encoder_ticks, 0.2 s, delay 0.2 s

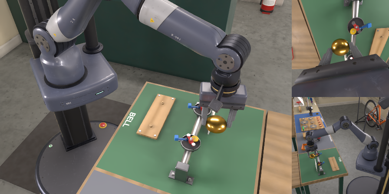R joints -30 52 52 0 74 -113, 590 301 969, 0 1 -100, -60 -80 -1, 57. Torso joints 513. Base. Camera 951 -97 1537, -65 33 -68, 47 88 -3
1709,2645,2640,2049,2892,761,57,513,0,0,2048

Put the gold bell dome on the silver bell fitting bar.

1742,2536,2836,2053,2805,468,48,513,0,0,2048
